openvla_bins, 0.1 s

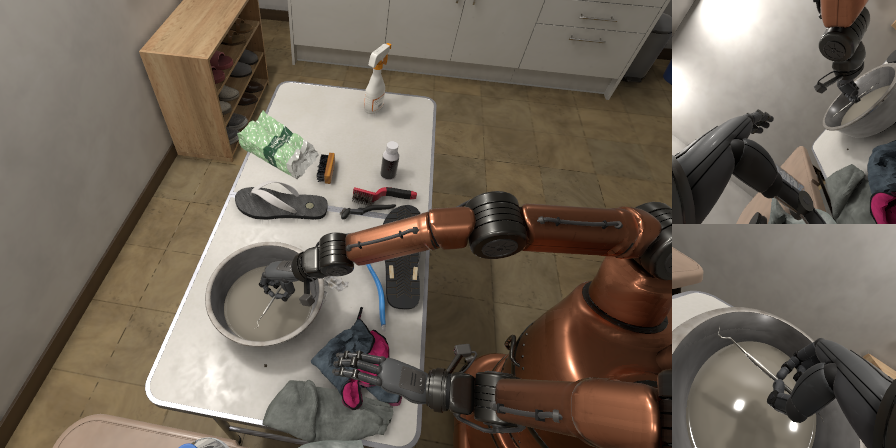R -144 164 962, -24 75 62, -90 -42 15, 0, tips 14 27 90, 16 39 91, 6 38 54, -8 36 48. L 55 266 737, -57 38 73, 78 53 34, 81, tips 13 31 89, 17 -110 89, 4 -110 91, -11 -111 88. Camera 947, 1 -61 -79

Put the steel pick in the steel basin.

128 134 136 128 128 128 0 128 128 128 128 128 128 128 128 128 128 128 128 128 128 128 128 128 128 255 128 128 128 128 128 128 128 128 128 128 128 128
